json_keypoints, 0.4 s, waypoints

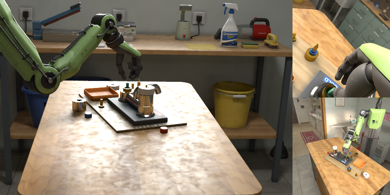R 600 -216 119, 0 0 -100, 98 -20 1, 14, tips 15 34 123, 23 63 125, 6 63 124, -10 40 65. Base. Camera -503 -1512 547, 65 70 -28, 74 -67 4
{"arm": {"points": [599.4, -216.1, 239.1, 583.3, -212.7, 119.0, 616.8, -219.7, 119.2], "thumb": [15.3, 33.6, 122.7], "index": [23.3, 63.0, 124.6], "middle": [6.4, 62.7, 124.2], "ring": [-9.9, 40.3, 64.7]}, "base": [0.0, 0.0, 0.000]}

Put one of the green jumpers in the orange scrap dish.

{"arm": {"points": [598.2, -216.6, 231.8, 578.5, -212.7, 111.8, 618.5, -221.2, 111.9], "thumb": [15.4, 28.6, 124.1], "index": [23.9, 64.7, 125.1], "middle": [6.4, 64.3, 124.8], "ring": [-9.9, 40.3, 66.0]}, "base": [-0.1, 0.0, 0.000]}
